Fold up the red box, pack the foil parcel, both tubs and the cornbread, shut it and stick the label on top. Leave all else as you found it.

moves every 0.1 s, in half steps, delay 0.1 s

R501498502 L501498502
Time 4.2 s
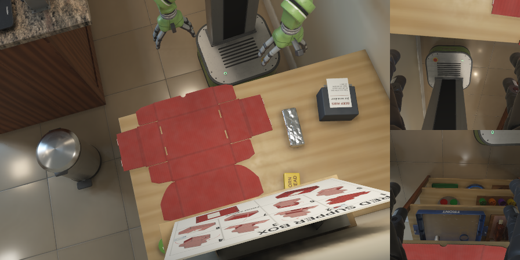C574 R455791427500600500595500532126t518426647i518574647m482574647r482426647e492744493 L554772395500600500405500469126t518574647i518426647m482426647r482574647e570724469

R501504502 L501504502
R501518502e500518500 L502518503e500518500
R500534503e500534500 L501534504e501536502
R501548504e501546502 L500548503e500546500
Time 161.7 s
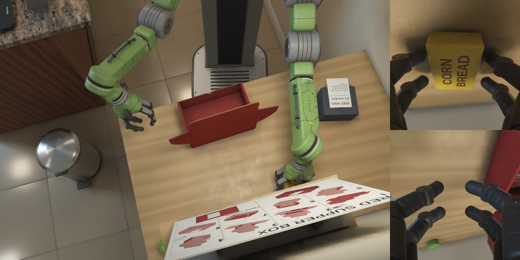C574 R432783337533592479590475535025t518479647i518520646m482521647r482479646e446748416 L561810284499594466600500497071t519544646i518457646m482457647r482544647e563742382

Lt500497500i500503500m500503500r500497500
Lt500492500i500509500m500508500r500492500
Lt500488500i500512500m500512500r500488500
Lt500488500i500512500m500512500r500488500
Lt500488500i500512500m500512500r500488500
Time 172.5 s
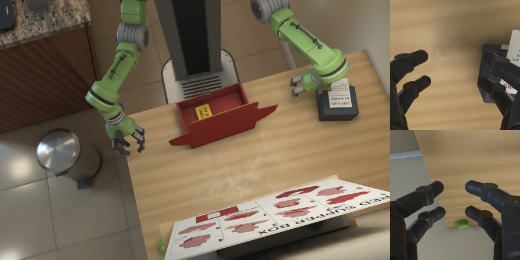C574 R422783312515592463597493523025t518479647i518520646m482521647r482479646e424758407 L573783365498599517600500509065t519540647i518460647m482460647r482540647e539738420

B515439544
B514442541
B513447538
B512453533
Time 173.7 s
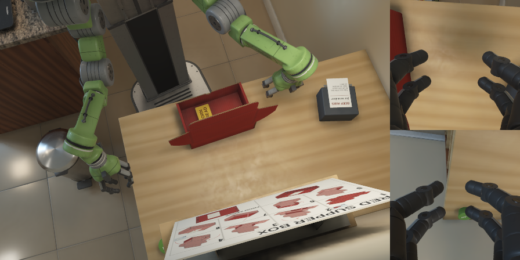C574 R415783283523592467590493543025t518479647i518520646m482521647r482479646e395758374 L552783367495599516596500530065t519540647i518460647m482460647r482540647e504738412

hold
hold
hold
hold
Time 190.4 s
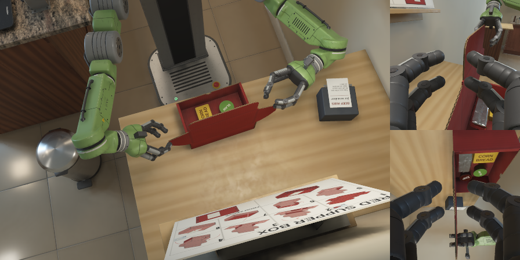C574 R453756313561577522469497595030t519477646i518523646m482523647r482477647e413721376 L538744341423501436436500577026t519521646i518479647m482480646r482521647e536736439

hold
hold
hold
L498498504
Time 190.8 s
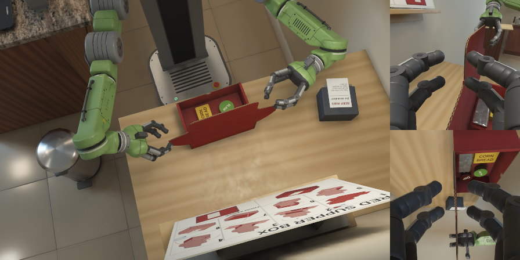C574 R453756313561577522469497595030t519477646i518523646m482523647r482477647e413721376 L539744341423500436436500577026t519521646i518479647m482480646r482521647e536736439

R501498504 L499498506
L499498506
hold
hold
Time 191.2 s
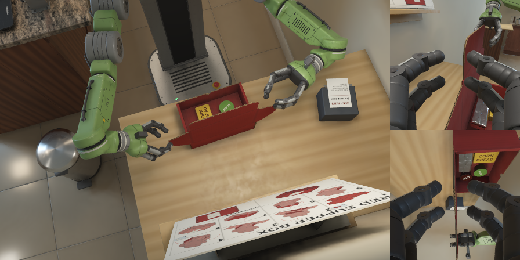C574 R453756313561577521469497595030t519477646i518523646m482523647r482477647e413721376 L539744341423500436436500577026t519521646i518479647m482480646r482521647e536736440

R514518509 L471496494
R530540513 L442498483
R539550516500498500500 L427500480
R536546515 L434498482
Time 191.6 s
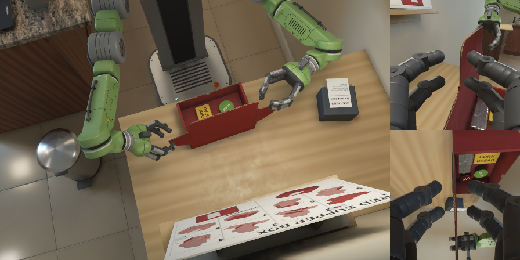C574 R456760314560577522469497595030t519477646i518523646m482523647r482477647e415724377 L533743339423500436436501577026t519521646i518479647m482480646r482521647e533737440

R523528510500500500500 L458498491
L484498499
hold
hold
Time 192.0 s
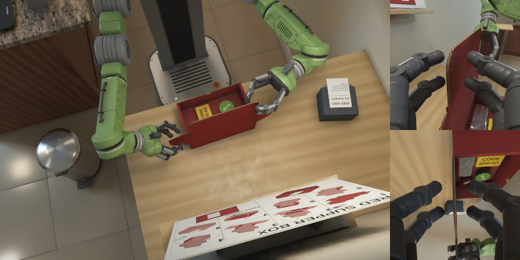C574 R461767315560577522469497595030t519477646i518523646m482523647r482477647e417729378 L524743336423500436436501577026t519521646i518479647m482480646r482521647e528738441

R500498503
hold
L501500502
R501498502
L501498502
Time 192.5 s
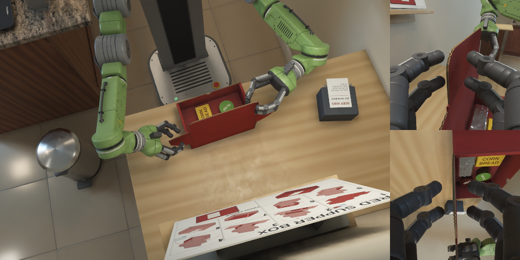C574 R461767315560577522469497595030t519477646i518523646m482523647r482477647e417729378 L524743336423500436436501577026t519521646i518479647m482480646r482521647e529738441

hold
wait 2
Rt500504500i500495500m500495500r500506500 Lt500495500i500505500m500504500r500495500
hold
Rt500504500m500495500 Li500505500m500504500r500495500
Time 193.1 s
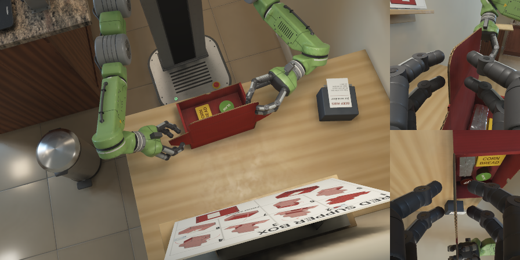C574 R462767315560577522469497595029t519478646i518522646m482522647r482478647e417729378 L524743336423500436436501577025t519520646i518480647m482480646r482520647e529738441

Rt500504500i500495500m500495500r500506500 Lt500495500i500505500m500505500r500495500
Rt500504500i500495500m500495500r500506500 Lt500495500i500505500r500495500
Rt500504500i500495500m500495500r500506500 Li500505500m500504500r500495500
Rt500504500i500495500m500495500r500506500 Lt500495500i500505500m500505500r500495500
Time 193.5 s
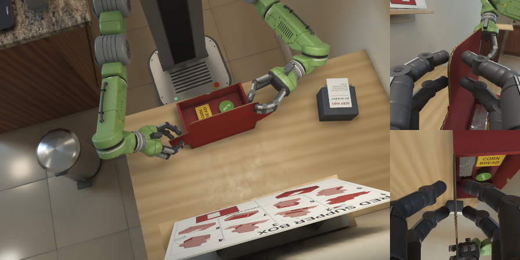C574 R462767315560577522469497595017t519483646i518516647m482516647r482485647e417729378 L524743336423500436436501577012t519514646i518486647m482485646r482514647e529738441

Rt500504500i500495500m500495500r500506500 Lt500495500i500505500r500495500
Rt500504500i500495500m500495500r500506500 Li500505500m500505500r500495500
Rt500504500i500495500m500495500r500506499 Lt500495500i500503500m500505500r500497500
Rt500504500i500495500m500495500 Lt500501500i500501499m500505500r500500499
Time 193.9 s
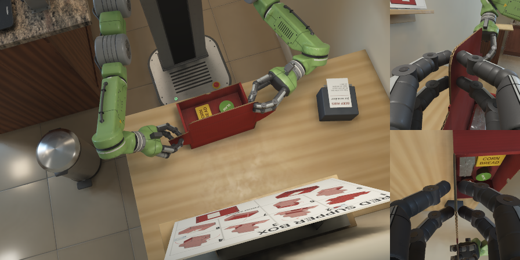C574 R462767315560577522469497595006t519488646i518511647m482511647r482492647e417729378 L524743336423500436436501577002t519508647i518490647m482490647r482509647e529738441

Rt500504500i500495500m500499500r500501499 Lt500494497i500510495m500508496r500490495
Rt500504500i500500499 Lt500482490i500528484m500525485r500473485
Rt500505498i500491496m500490496r500510496 Lt500471482i500540472m500537473r500460472
Rt500516491i500474485m500472484r500528484 Lt500470479i500543467m500540468r500457467
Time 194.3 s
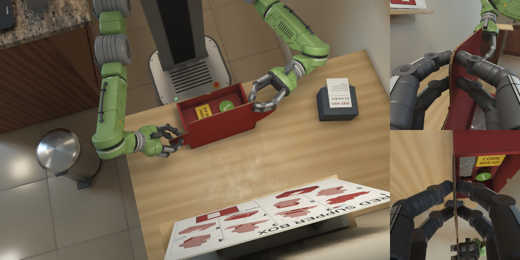C574 R462767315560577522469497595000t519492647i518508647m482509647r482492647e417729378 L524743336423500436436501577000t519507646i518492646m482493646r482508646e529738441

Rt499526482i500460471m500459470r500540470 Lt500471480m500541468r500459468
Rt499529480i500457466m500456465r500543465 L500500507487498490500t500472481
Ri500458467m500458466 L497502520466498471500
Rm500458467 L493506528448498457500i500543466r500459468
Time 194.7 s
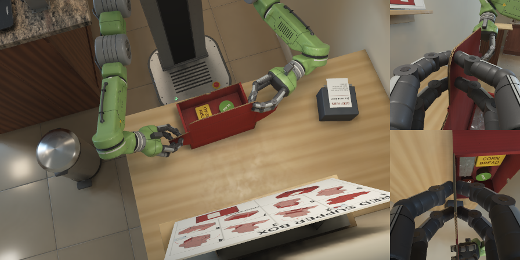C574 R462767315560577522469497595000t518494645i518506646m482507646r482494646e417729378 L524743336423500436436504577000t519504645i518492646m482493646r482506646e529739441

L493510530440498450500
Rr500542466 L493514528439498448500t499474483i500543467r500457466
L495518526440498447500
L497522522440498447500t499477486i500545467m500540467r500456465
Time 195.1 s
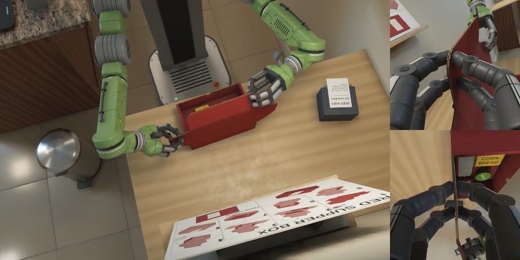C574 R462767316560577522469497595000t518494645i518506646m482507646r482495646e417729378 L522745342423499436445552565000t519502643i518490646m482494646r482508647e526744445

L498526521440498447500
L497530520441496444500t499480487i500546466m500540466
L498534517441496444500
L500536513441496444500
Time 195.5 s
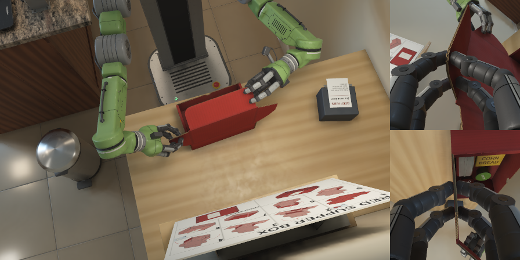C574 R462767315560577522469497595000t518494645i518506646m482507646r482495646e417729378 L521749346423498437469589534000t519500642i518489647m482494646r482507646e524749448

L502538506442494446500
L503538500442494446500t499481488m500541464
L503538498442494446500
L502530496454494459500
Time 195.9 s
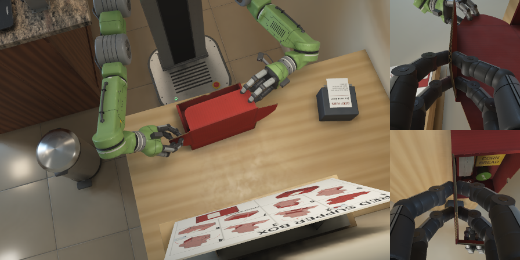C574 R462767315561577522469497595000t518494645i518506646m482506646r482494646e417729378 L521755347422499438504600493000t519502643i518490646m482493647r482506646e524754449

L503516498476492478500
Lt500477486r500459466
hold
L501502502
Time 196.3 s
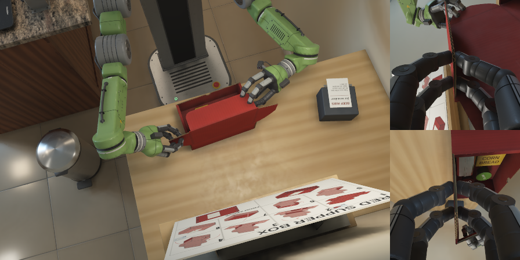C574 R462767315560577522469497595000t518494645i518506646m482506646r482494646e417729378 L521759346422500437522593472000t519503644i518491646m482493647r482506646e524756449

L501500502505494504500t499488494i500525487m500525485r500476486
L502496503514494512500t499500500i500501500m500501500r500499500
L502492506522494519500t500501500i500499500m500499500r500501500
L503488508526496521500t500501499i500498500m500499499r500501499
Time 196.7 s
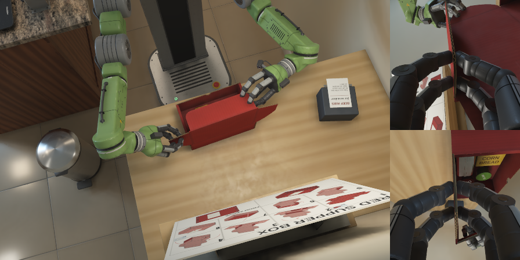C574 R462767315560577522469497595000t518494645i518506646m482506646r482494646e417729378 L521758347422500437520595476000t519505645i518491646m482492647r482506647e524755449

L508486507526496521500t500501499m500499499r500502499
L513488508522498519500t500503500i500499499m500499499r500503500
L532492513515498514500t500510501i500494499m500491499r500511500
L560494523510500507500t500514502i500489499m500486499r500514500
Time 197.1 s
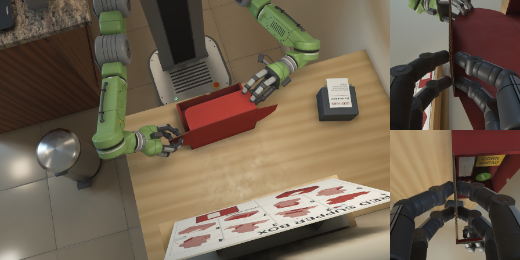C574 R462767315560577522469497595000t518494645i518506646m482507646r482495646e417729378 L522756348423500436506600493004t519506644i518486647m482489647r482508646e524754450

L574496525504502502500t500512502i500489499m500488499
L571496522498508494500t500507501m500494500
L556494511488516481500t500503501i500500501
L534494499476526465500
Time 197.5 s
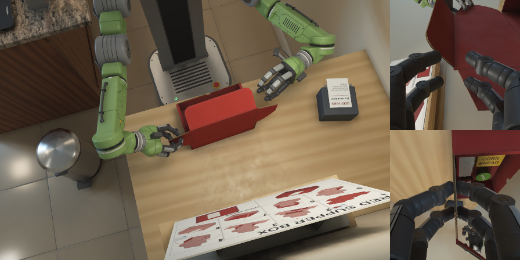C574 R462767315560577522469497595000t518494645i518506646m482506646r482495646e417729378 L536755352422501437504600497029t519520646i518475646m482477646r482521646e531752447

L520494490466534455500t500501500
L515494486466538451500t500501500i500502500m500501500
L513494488464538449500
Rt501528481i499458467m499458467r499542466 L512494489464536449500
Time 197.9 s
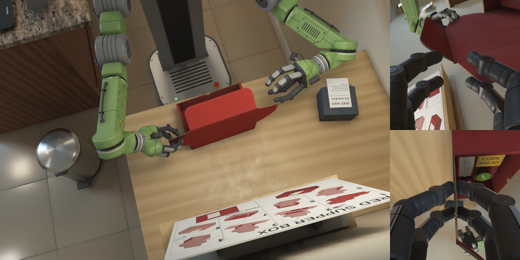C574 R462767315560577522469497595000t518494645i518506646m482506646r482495646e417729378 L542755351412514454528592473029t519522646i518477647m482477646r482522646e543743435

L513492490464536449500
L513492490464536449500
L512492489464536449500
L512494489464536449500
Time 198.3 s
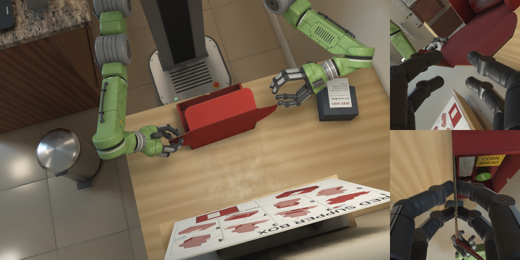C574 R462767315560577522469497595000t519494645i518506646m482506646r482494646e417729378 L545755348411536472546567441029t519522646i518477647m482478646r482522646e549732425

L510492490464536449500e498458467
L511494492464536449500
L510492493464538449500
L510496493464538449500
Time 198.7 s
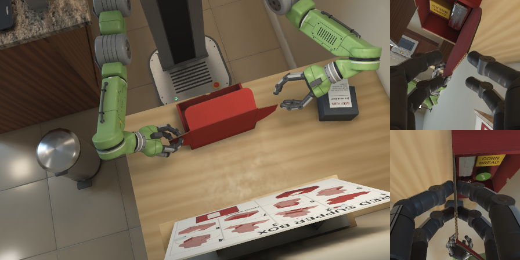C574 R462767315560577522469497595000t519494645i518506646m482506646r482494646e417729378 L548754345423561481545531416029t519522646i518477647m482478646r482522646e549724419

L508492494471528462500
L503496500486514481500
hold
hold
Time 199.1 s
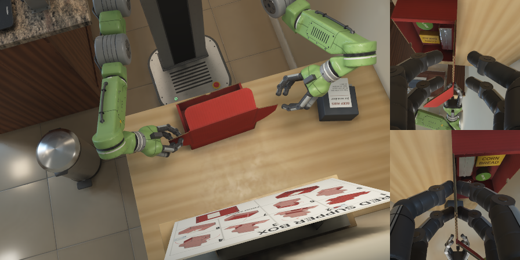C574 R462767315560577522469497595000t519494645i518506646m482506646r482495646e417729378 L550754344438576482531503405029t519522646i518477647m482478646r482522646e546725417

hold
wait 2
L496496505
hold
L496498505
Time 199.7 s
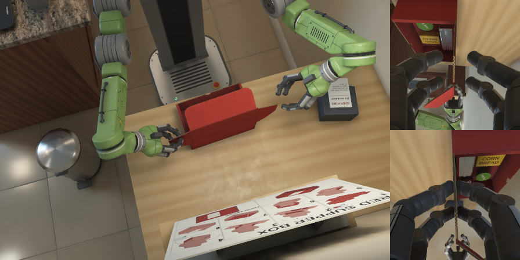C574 R462767315560577522469497595000t519494645i518506646m482506646r482495646e417729378 L550754344438577482531503405029t519522646i518477647m482478646r482522646e546725417

hold
hold
L486512501
L473528498497500500500e486526501
L466538498496500498500e481532504
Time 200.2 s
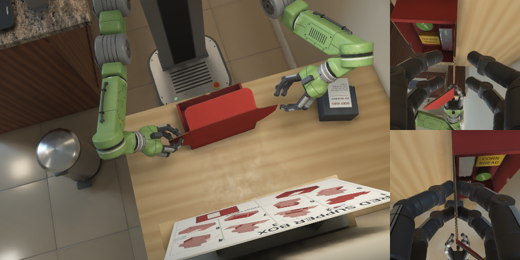C574 R462767315560577522469497595000t519494645i518506646m482506646r482495646e417729378 L548756344438576482531503405029t519522646i518477647m482478646r482522646e545727417

L466538498496500498500e481530504
L465538496496502498500e480528503
L469534496
L482522499497500500500
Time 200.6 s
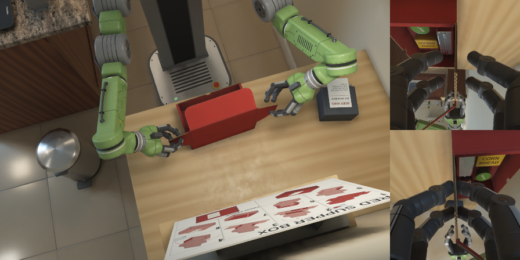C574 R462767315560577522469497595000t519494645i518506646m482506646r482495646e417729378 L541765342439577481530500405029t519522646i518477647m482478646r482522646e540733419

hold
hold
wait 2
Lt500498500i500503500m500502500r500498500
Lt500495500i500505500m500504500r500495500
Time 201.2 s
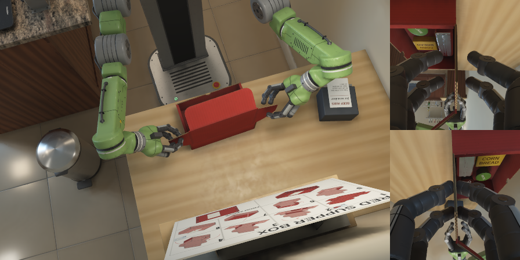C574 R462767315560577522469497595000t519494645i518506646m482506646r482495646e417729378 L540767342439577480530499405029t519522646i518477647m482478646r482522646e539736419

Li500505500
Lt500495500i500505500m500504500r500495500
Lt500495500i500505500m500504500r500495500
Li500505500m500504500r500495500
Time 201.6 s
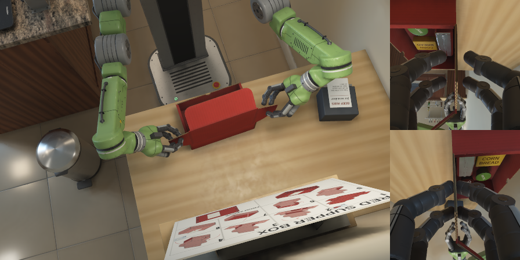C574 R462767315560577522469497595000t519494645i518506646m482506646r482495646e417729378 L540767342439577480530499405019t519517646i518482647m482482646r482518646e539736419

Lt500495500i500505500m500504500r500495500
Lt500495500i500505500m500504500r500495500
Li500505500m500504500r500495500
Lt500495500i500506500m500504500r500495500
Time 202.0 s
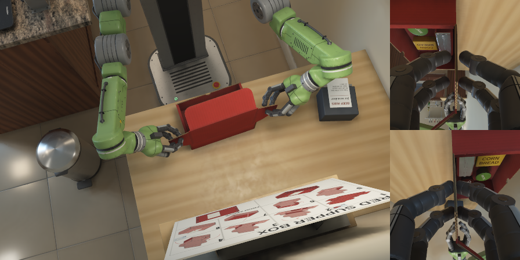C574 R462767315560577522469497595000t519494645i518506646m482506646r482495646e417729378 L540767342439577480530499405007t519511646i518488647m482486646r482512647e539736419

Lt500495500i500506500m500504500r500495500
Lt500495500i500505500m500504500r500499500
Lt500501499i500501499m500504500
Lt500501499m500504500
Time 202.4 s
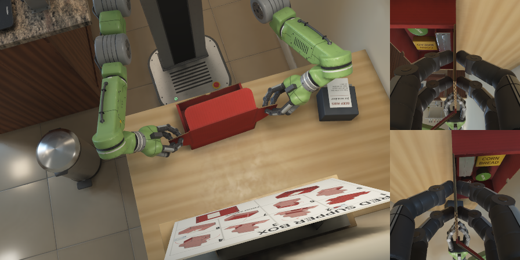C574 R462767315560577522469497595000t519494645i518506646m482506646r482495646e417729378 L540767342439577480530499405000t519507647i518491648m482491646r482509647e539736419

Lt500499499i500504498m500502500r500498499
Lt500485494i500520491m500515492r500481491
Lt500474486i500535478m500530480r500466478
Lt500467478i500544465m500540468r500457466
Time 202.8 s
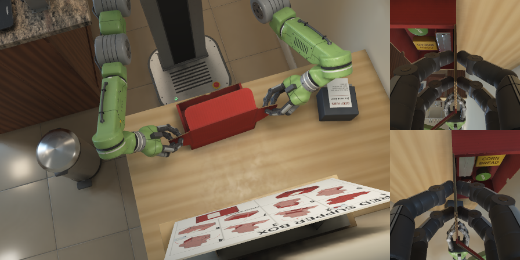C574 R462767315560577522469497595000t519494645i518506646m482506646r482495646e417729378 L540767342439577480530499405000t519507647i518493647m482493646r482509647e539736419

R496498505500504500500 L496496505500496500500r500458467
R496498515497528500500 L492496516500474500500r500459468
R496498531494552499500 L485498526500448500500r500460469
R497498542494566499500 L479498536498432501500
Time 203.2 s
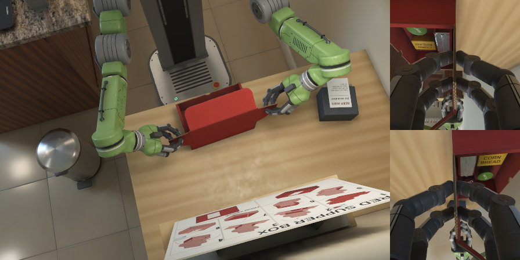C574 R462767315562577517476498597000t519494645i518506646m482507646r482495646e416732382 L539767342441577476537500407000t519505646i518493646m482494645r482506646e538738422

R501500544496570498500 L475498536498428501500
R508500541498572497500 L473498530497428502500
R512502539498572497500 L471500524496428501500
R516502535498572497500 L469500518496428501500
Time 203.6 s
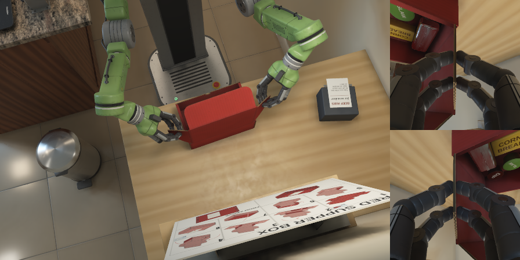C574 R461767323562576483525501597000t519494645i518506646m482506646r482494646e415747405 L535767348460577450577499436000t519505646i518493646m482494645r482506646e526754439

R520502533498570497500 L466500515497428502500
R523502530498570497500 L466500511497428502500
R526502528500572497500 L465500506497428502500
R529502526499572496500 L465500504495428504500
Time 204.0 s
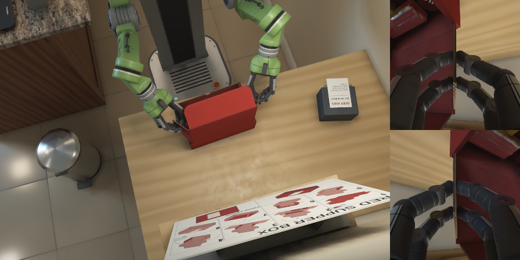C574 R464767329547575453569502572000t519494645i518506646m482506646r482494646e417755424 L530767351490576435599498483000t519505646i518493646m482494645r482506646e513762452

R530504523495570494500 L466502501492430503500
R524508525488560491500 L468506507486438501500
R514516529479546488500 L471512514476452498500
R501526534468526487500 L478522527465472494500
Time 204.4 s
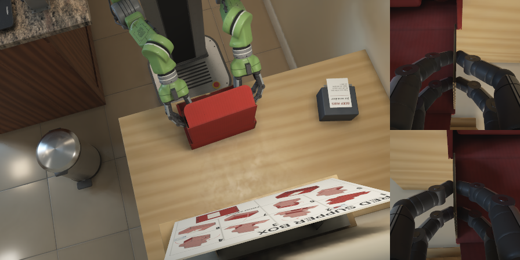C574 R469768333522572434595500531000t519494645i518506646m482507646r482495646e418757433 L523768351522572434595500531000t519505646i518493646m482494645r482506646e506764458

R490534540458510484500 L484532539456488488500
R486540541454502485500t499528480m500459468 L490538543452498483500
R483544538452500486500 L491540542452500483500
R484546532450496487500 L495544536451502482500
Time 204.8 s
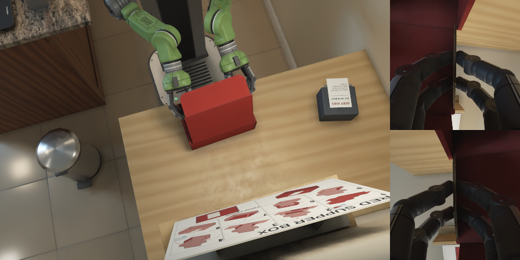C574 R468773340520549415598496520000t519494645i518506646m482507646r482495646e407763449 L520773357535550421590504543000t519505646i518493646m482494645r482506645e506769479

R485550526452494489500 L497546532453506480500
R487548522456492491500 L499544526457508480500i500543467m500540468r500461470
R488544517461492494500 L501540522464508482500
R490538513466494495500 L499534516470508483500
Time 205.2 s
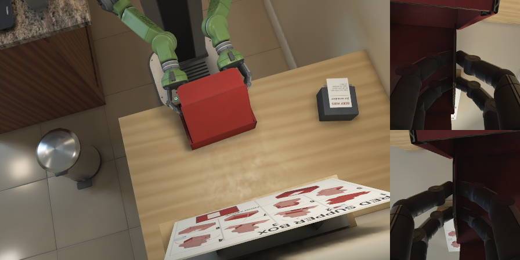C574 R466781346526517405597495526000t518494645i518506646m482507646r482495646e395767460 L518781364537518409592505538000t519505646i518494646m482494645r482506645e509770497

R494524509480496497500 L500520510480506490500
hold
hold
hold
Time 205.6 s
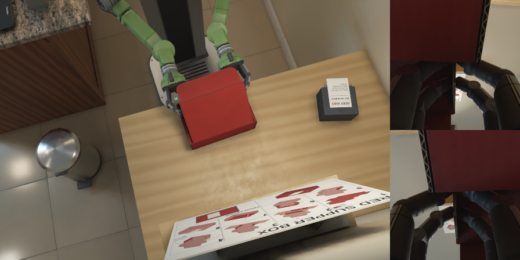C574 R465785347530502405595497530000t518494645i518506646m482506646r482495646e394770462 L518786366533502406594502533000t519505646i518493646m482494645r482506646e510771500

hold
hold
L502496499
hold
L502496499
